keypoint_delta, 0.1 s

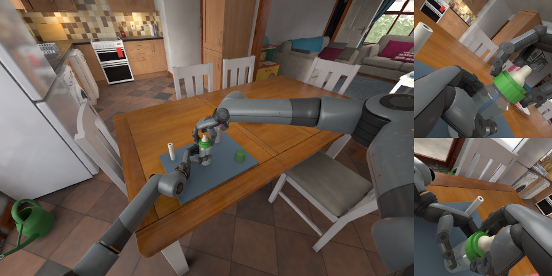R -9 433 494, 1 100 0, -92 0 38, 45, tips 15 16 124, 26 77 124, 6 78 124, -13 41 59. L -10 501 495, 87 13 47, 48 0 -88, 47, tips 17 -15 123, 26 -78 125, 6 -79 124, -15 -79 121. Base. Head -7 40. Camera 579, 0 64 77, 100 0 0

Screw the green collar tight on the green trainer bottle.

R499500501477501493519500508t509555475i497469490m500470488r500501499 L500501499493499514507499488t506445476i497535488m500520494r500510498 B500500500
